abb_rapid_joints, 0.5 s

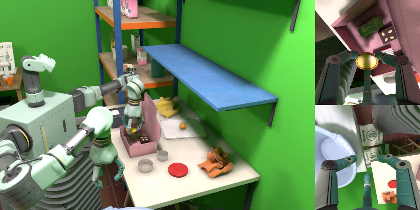R joints 105 35 -78 110 -120 133 120, 427 -146 191, 0 0 -100, 0 100 0, 58, tips 0 -37 146, 32 18 147, -32 18 146. L joints 90 72 -72 135 -116 126 61, 307 312 101, -8 -7 -99, 76 64 -11, 46, tips 0 29 146, 27 -16 146, -28 -16 146. Torso joints 255. Base. Camera 849 -775 846, -31 84 -44, 94 35 1
T_ROB_R: MoveAbsJ [105.0,35.0,-77.5,110.0,-119.6,132.8,120.0], vmax, fine, tool0;
T_ROB_R: g_MoveTo 57.5;
T_ROB_R: Set_thumb [0.0,-36.8,146.3];
T_ROB_R: Set_index [31.7,18.2,146.5];
T_ROB_R: Set_middle [-32.1,18.2,146.5];
T_ROB_L: MoveAbsJ [90.0,72.5,-71.6,134.9,-115.8,126.4,60.7], vmax, fine, tool0;
T_ROB_L: g_MoveTo 46.4;
T_ROB_L: Set_thumb [0.0,29.4,146.2];
T_ROB_L: Set_index [27.3,-16.3,146.2];
T_ROB_L: Set_middle [-27.9,-16.2,145.8];
Set_torso [254.6];
Set_base [0.0,0.0,0.0];

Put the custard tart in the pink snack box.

T_ROB_R: Set_thumb [0.0,-37.5,146.3];
T_ROB_R: Set_index [31.6,18.3,146.1];
T_ROB_R: Set_middle [-32.3,18.3,146.1];
T_ROB_L: MoveAbsJ [85.2,73.5,-72.8,136.2,-117.8,121.4,62.7], vmax, fine, tool0;
T_ROB_L: g_MoveTo 31.4;
T_ROB_L: Set_thumb [0.0,27.3,145.2];
T_ROB_L: Set_index [23.0,-13.6,144.8];
T_ROB_L: Set_middle [-23.5,-14.5,144.5];
